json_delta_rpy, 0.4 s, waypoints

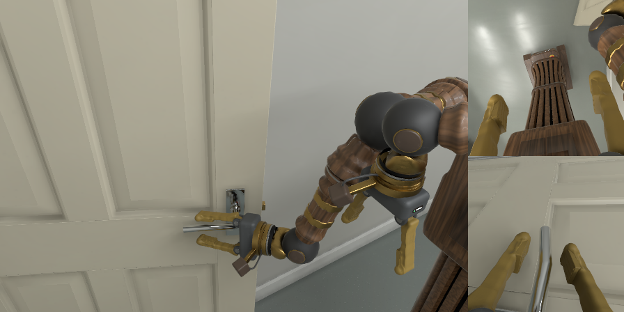R 580 -369 1024, 64 -75 -16, -13 -31 94, 40. L 423 -76 1201, 0 1 -100, 0 -100 -1, 100. Camera 829 179 1701, -39 -67 -62, -87 50 1

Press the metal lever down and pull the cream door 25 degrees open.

{"right": {"position": {"x": -2.5, "y": 17.2, "z": -0.5}, "rotation": {"roll": -0.1, "pitch": -0.5, "yaw": 5.0}, "grip": 0.73}, "left": {"position": {"x": -0.1, "y": 0.1, "z": -0.3}, "rotation": {"roll": -0.1, "pitch": -0.1, "yaw": 0.0}}}
